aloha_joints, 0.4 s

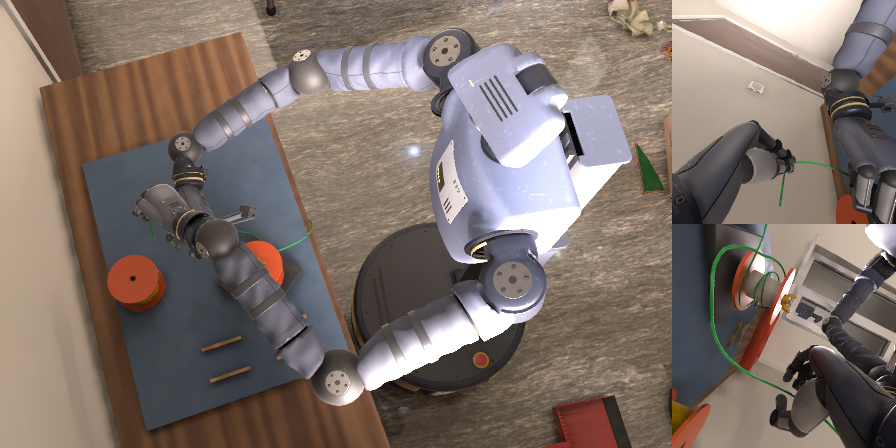R joints 59 24 -61 58 -40 62 12, 651 -6 973, 60 77 -24, -78 62 4, 10, tips 17 27 106, 18 61 108, 6 44 74, -10 40 66, -21 39 60. L joints 76 19 -68 83 53 -44 -7, 687 -52 1094, 57 -12 -81, -34 86 -37, 0, tips 16 -44 125, 24 -51 126, 7 -48 126, -10 -43 56, -22 -42 51. Torso joints 713. Base. Camera 429 506 2355, -7 -36 -93, -99 15 1
[1.330, 0.336, -1.184, 1.446, 0.932, -0.760, -0.127, 0.00, 0.016, -0.044, 0.125, 0.024, -0.051, 0.126, 0.007, -0.048, 0.126, -0.010, -0.043, 0.056, -0.022, -0.042, 0.051, 1.024, 0.426, -1.073, 1.018, -0.707, 1.079, 0.201, 0.11, 0.017, 0.027, 0.106, 0.018, 0.061, 0.108, 0.006, 0.044, 0.074, -0.010, 0.040, 0.066, -0.021, 0.039, 0.060, 0.713, 0.000, 0.000, 0.000]

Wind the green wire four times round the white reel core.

[1.330, 0.336, -1.184, 1.446, 0.932, -0.760, -0.127, 0.00, 0.018, -0.069, 0.115, 0.020, -0.038, 0.121, 0.004, -0.036, 0.119, -0.010, -0.043, 0.056, -0.021, -0.041, 0.051, 1.024, 0.426, -1.072, 1.017, -0.706, 1.079, 0.201, 0.01, 0.017, 0.034, 0.107, 0.018, 0.053, 0.108, 0.006, 0.044, 0.074, -0.010, 0.040, 0.066, -0.021, 0.039, 0.059, 0.713, 0.000, 0.000, 0.000]
